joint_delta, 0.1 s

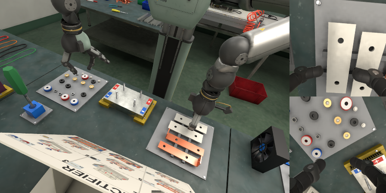R joints 118 31 -126 98 -65 20 2, 555 -199 141, -1 1 -100, -89 45 1, 39, tips 0 -29 145, 23 103 129, 0 28 147, -23 103 129. L joints 105 49 -125 112 -65 1 -30, 476 276 37, 0 0 -100, 100 1 0, 41, tips 0 30 129, 23 -102 129, 0 -29 131, -23 -102 129. Torso joints 726. Base. Camera 903 200 517, -66 -23 -72, -44 89 12

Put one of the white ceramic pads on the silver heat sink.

R486555491491484476325501t500500500i500500500m500500500r500500500 L500500500500500500500501t500501500i500500500m500499500r500500500 B500500500
